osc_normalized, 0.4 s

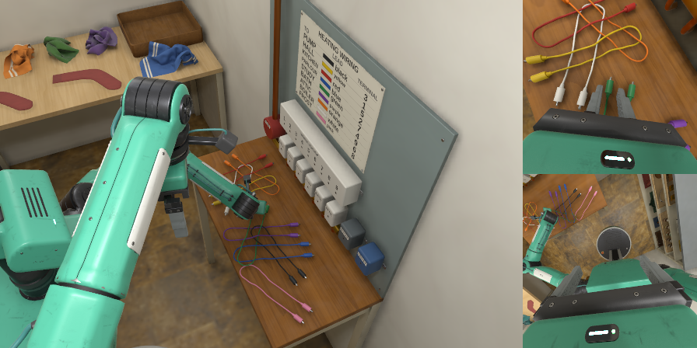R 348 5 1533, 0 0 -100, 0 -100 0, 110. L 534 508 841, 19 58 -79, 95 -32 -1, 27. Base. Camera 417 -467 2110, 10 66 -74, 99 -16 -1

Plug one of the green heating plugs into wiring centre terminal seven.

[-0.001, -0.002, 0.000, 0.000, 0.000, 0.000, -1.00, 0.008, 0.056, -0.165, 0.001, -0.002, -0.045, 0.50, 0.000, 0.000, 0.000]
